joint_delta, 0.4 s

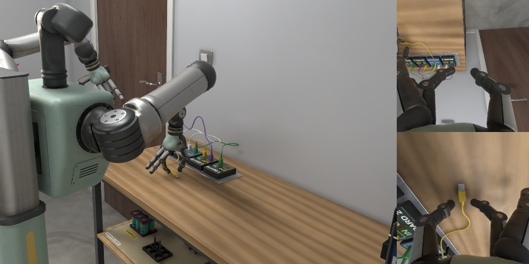R joints 110 1 -121 82 -62 25 17, 552 11 809, -2 0 -100, -90 44 2, 30, tips 0 -25 145, 23 102 129, 0 23 147, -23 103 129. L joints 146 69 -121 113 -79 16 25, 529 361 1039, 41 -15 -90, 34 94 0, 29, tips 0 24 145, 23 -102 129, 0 -23 146, -23 -99 132. Torso joints 603. Base. Camera -530 -946 1427, 75 59 -30, 62 -78 4

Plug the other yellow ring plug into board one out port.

R489493483496521493508499t500500500i500500500m500499500r500500500 L499499500497500501499501t500500500i500501500m500500500r500496496 T499 B500500500
